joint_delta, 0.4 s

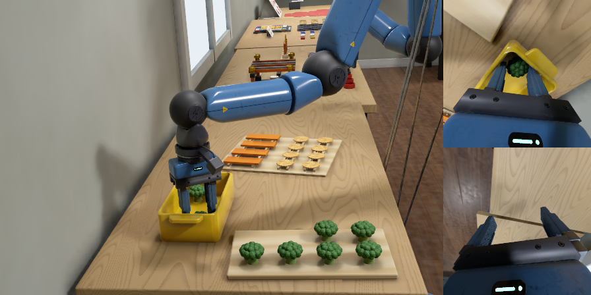R joints 27 -11 132 0 -114 19, 332 -345 160, 11 -6 -99, 72 70 4, 94. L joints 51 23 70 0 -93 -95, 390 599 51, 0 0 -100, 70 71 0, 44. Torso joints 830. Base. Camera -137 1526 568, 42 -84 -33, -90 -42 -7

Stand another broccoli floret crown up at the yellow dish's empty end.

L500500499500500500505 B500500500
